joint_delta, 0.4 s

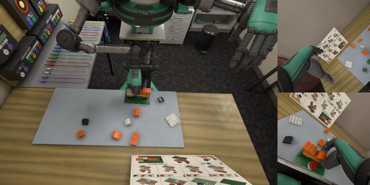R joints 53 35 -89 124 14 -89 89, 357 -18 98, 2 1 -100, 100 0 2, 26, tips 15 26 124, 23 67 125, 6 67 125, -10 43 56, -22 42 51. L joints 80 61 -37 109 79 -99 25, 458 262 486, 0 0 -100, -97 25 0, 96, tips 15 12 123, 21 -106 124, 4 -106 125, -13 -107 122, -28 -104 102. Torso joints 345. Base. Camera 773 -18 739, -53 1 -85, -3 100 3

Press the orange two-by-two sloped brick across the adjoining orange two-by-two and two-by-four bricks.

R492499494486489512502485t502529490i499486496m500486494r500500500l501499501 L500499499498499500499500
